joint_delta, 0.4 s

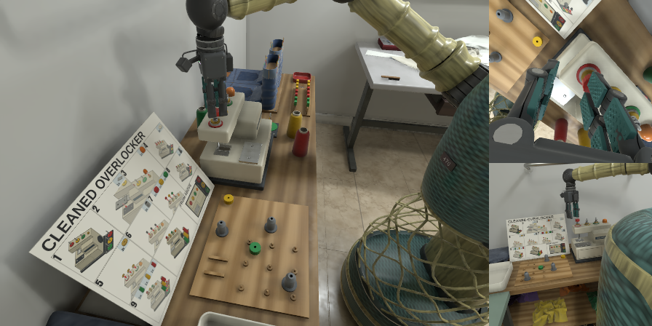R joints 124 18 62 73 -55 -86 26, 859 -36 270, 0 0 -100, 33 -95 0, 40. Torso joints 469. Base. Camera 750 582 617, 4 -75 -66, -100 -5 0

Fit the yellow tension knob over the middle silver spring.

R480465530519486514396500 B500500500
